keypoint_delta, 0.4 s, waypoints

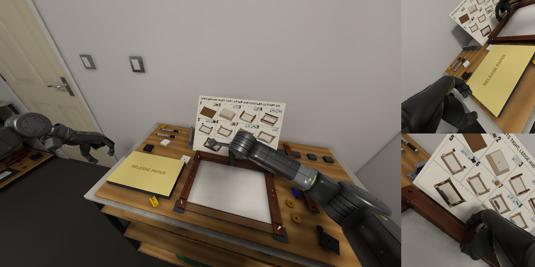R 151 475 442, 3 100 3, 22 -4 97, 25, tips 15 27 124, 23 67 125, 6 67 126, -10 43 56, -22 42 51. L -397 395 385, 0 100 0, -61 0 -79, 40, tips 15 -19 124, 24 -74 126, 7 -74 126, -10 -40 66, -21 -39 60. Base. Head 0 30. Camera 530, 0 59 81, 100 0 0

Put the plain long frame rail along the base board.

R496506501511500513505501485t500515496i499493498m499492497r500500500l500500500 L500500500503500504497500497t500500500i500500500m500500500r500500500l500500500 B500500500 E499500
